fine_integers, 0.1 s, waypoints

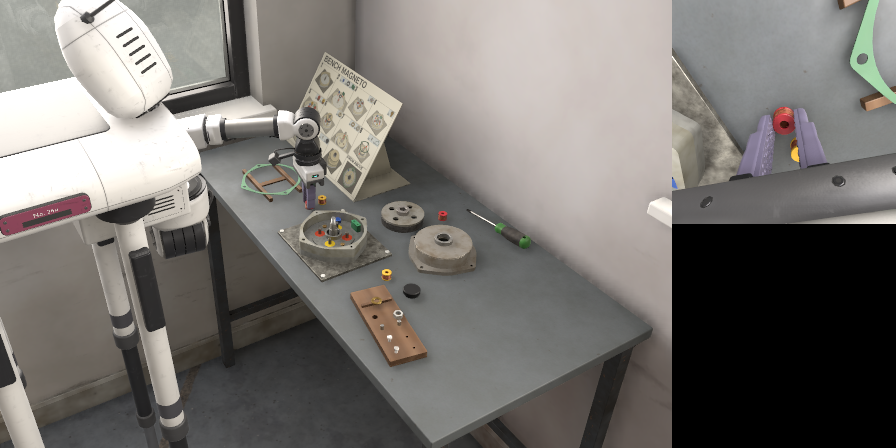R 650 191 23, 0 0 -100, 19 98 0, 21. Base. Camera -118 -1211 1065, 42 70 -57, 85 -52 0
65010,19119,2258,2947,31275,51,2114,0,0,0

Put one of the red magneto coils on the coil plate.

65010,19119,6258,3087,31252,55,0,31,7,3
